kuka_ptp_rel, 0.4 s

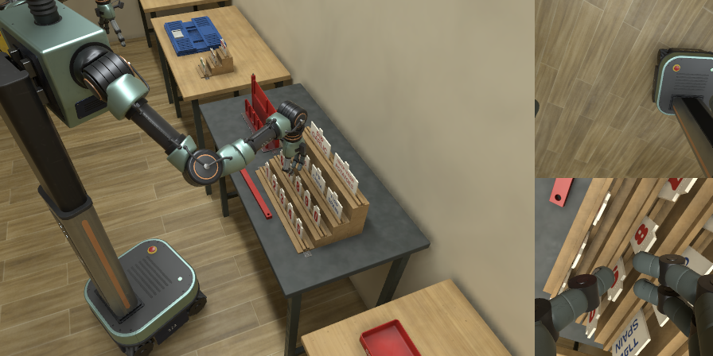R joints 12 46 86 45 -94 -12, 484 -509 1027, 9 -1 -100, 98 16 9, 13, tips 0 -16 146, 12 15 146, -12 15 146. L joints 8 74 108 -103 102 -72, 417 477 1180, 0 0 -100, 0 -100 0, 126, tips 0 75 145, 12 -74 147, -12 -74 147. Torso joints 891. Base. Camera -277 -1146 1983, 50 50 -71, 71 -71 0

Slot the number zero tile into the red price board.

R: PTP_REL {A1 -1.21, A2 5.18, A3 -7.85, A4 4.44, A5 6.48, A6 8.64}
R: GRIP(13.8)
L: PTP_REL {A1 0.04, A2 -0.08, A3 -0.06, A4 -0.06, A5 0.06, A6 -0.06}
